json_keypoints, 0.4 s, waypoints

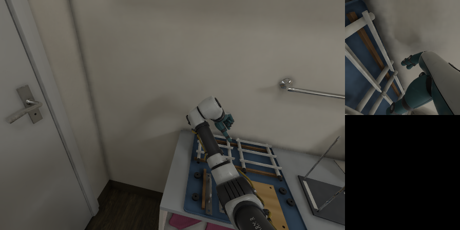R 472 -620 99, -53 -40 -74, 71 -69 -13, 94, tips 15 -8 124, 24 101 126, 6 102 125, -10 40 66, -21 39 59. Base. Head -33 26. Camera 142 -55 563, 68 -49 -54, -54 -84 8
{"arm": {"points": [536.2, -571.6, 188.1, 431.6, -580.7, 106.6, 513.0, -659.7, 91.2], "thumb": [14.8, -8.0, 124.2], "index": [23.5, 101.5, 125.6], "middle": [6.0, 101.6, 125.2], "ring": [-10.1, 39.9, 66.3], "little": [-21.4, 38.8, 59.5]}, "base": [0.0, 0.0, 0.000], "head": [-0.574, 0.453]}

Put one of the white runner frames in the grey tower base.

{"arm": {"points": [504.8, -629.1, 163.3, 399.3, -642.2, 83.4, 480.1, -722.2, 71.7], "thumb": [14.9, -8.1, 124.2], "index": [24.0, 100.9, 124.9], "middle": [6.0, 101.8, 125.2], "ring": [-10.1, 40.5, 66.1], "little": [-21.1, 38.8, 59.6]}, "base": [0.1, 0.0, 0.000]}
